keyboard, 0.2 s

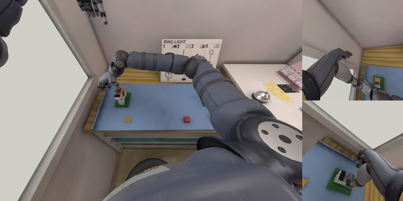R -229 433 390, 0 100 0, -100 0 8, 28, tips 16 17 107, 16 77 107, 6 44 74, -10 40 66, -21 39 60. L -198 117 493, 0 100 0, 56 0 -83, 96, tips 15 12 123, 21 -106 124, 4 -106 125, -13 -107 122, -28 -104 102. Head -24 53. Camera 1428, 0 80 60, 100 0 0

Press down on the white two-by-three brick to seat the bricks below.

R> r5 w1
